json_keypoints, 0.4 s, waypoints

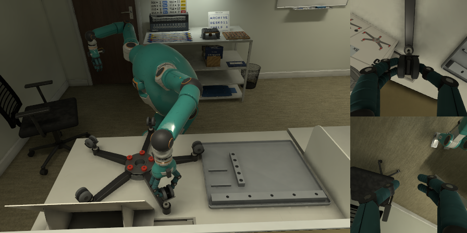R 282 -473 192, 1 0 -100, -18 98 0, 38, tips 0 -28 146, 12 27 147, -12 27 146. L 379 727 149, 1 1 -100, -100 6 0, 36, tips 0 26 145, 12 -27 147, -12 -27 146. Base. Camera 630 1251 872, -41 -71 -56, -85 52 -3
{"right": {"points": [280.3, -472.4, 311.9, 286.9, -501.1, 192.0, 276.6, -444.1, 191.8], "thumb": [0.0, -28.1, 145.6], "index": [11.5, 26.8, 146.6], "middle": [-11.5, 26.9, 146.4]}, "left": {"points": [377.9, 726.1, 269.4, 350.6, 728.5, 149.2, 406.5, 725.5, 149.5], "thumb": [0.0, 26.4, 144.8], "index": [11.5, -26.6, 146.6], "middle": [-11.5, -26.8, 146.5]}, "base": [0.0, 0.0, 0.000]}

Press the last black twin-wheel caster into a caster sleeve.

{"right": {"points": [280.2, -472.4, 311.9, 286.9, -501.3, 192.0, 276.5, -444.0, 191.8], "thumb": [0.0, -28.2, 145.6], "index": [11.5, 26.9, 146.5], "middle": [-11.5, 27.1, 146.3]}, "left": {"points": [377.8, 726.4, 257.9, 358.0, 727.3, 137.7, 399.2, 726.2, 138.0], "thumb": [0.0, -10.6, 126.8], "index": [11.5, 5.4, 132.6], "middle": [-11.5, 5.2, 133.4]}}
